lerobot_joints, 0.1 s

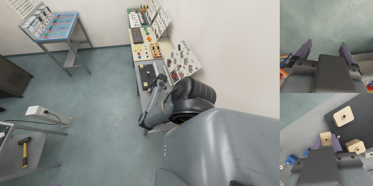R joints 22 -11 99 109 -1 -98 -101, 177 -563 884, 34 2 -94, 6 -100 0, 35. L joints 29 -2 13 75 -32 -106 20, 579 275 968, 0 0 -100, 0 -100 0, 94. Torso joints 558. Base. Head -77 60. Camera 175 -65 1674, 11 -49 -87, -98 -22 0
{"right_j1.pos": 21.8, "right_j2.pos": -11.4, "right_j3.pos": 98.8, "right_j4.pos": 108.8, "right_j5.pos": -0.6, "right_j6.pos": -98.4, "right_j7.pos": -101.2, "right_grip.pos": 37, "left_j1.pos": 29.3, "left_j2.pos": -2.0, "left_j3.pos": 13.5, "left_j4.pos": 75.4, "left_j5.pos": -31.6, "left_j6.pos": -105.9, "left_j7.pos": 19.7, "left_grip.pos": 100, "t1.pos": 557.7, "forward.pos": 0.0, "left.pos": 0.0, "turn_left.pos": 0.0, "pan.pos": -77.4, "tilt.pos": 60.2}

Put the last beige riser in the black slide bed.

{"right_j1.pos": 21.6, "right_j2.pos": -11.2, "right_j3.pos": 97.7, "right_j4.pos": 111.1, "right_j5.pos": -0.5, "right_j6.pos": -100.9, "right_j7.pos": -100.2, "right_grip.pos": 27, "left_j1.pos": 29.3, "left_j2.pos": -2.0, "left_j3.pos": 13.5, "left_j4.pos": 75.4, "left_j5.pos": -31.6, "left_j6.pos": -105.9, "left_j7.pos": 19.7, "left_grip.pos": 100, "t1.pos": 557.7, "forward.pos": 0.0, "left.pos": 0.1, "turn_left.pos": 0.0, "pan.pos": -77.3, "tilt.pos": 60.2}
